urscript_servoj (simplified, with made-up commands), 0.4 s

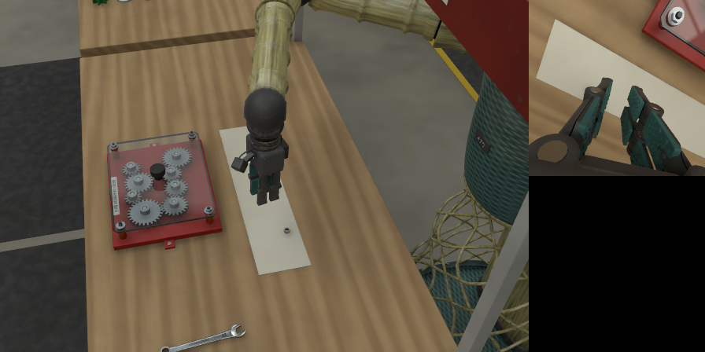R joints 98 34 84 107 95 87 61, 694 -32 110, 1 0 -100, 22 -98 0, 24. Torso joints 618. Base. Camera 904 879 1090, -16 -69 -71, -98 22 0
servoj([1.7062, 0.5889, 1.4747, 1.8736, 1.6667, 1.5166, 1.0570])
rq_move(201)
set_torso([0.618])
set_base([0.000, 0.000, 0.0000])

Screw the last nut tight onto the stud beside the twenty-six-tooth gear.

servoj([1.6501, 0.5381, 1.4534, 1.9447, 1.6122, 1.4765, 0.9108])
set_base([0.000, 0.000, 0.0001])
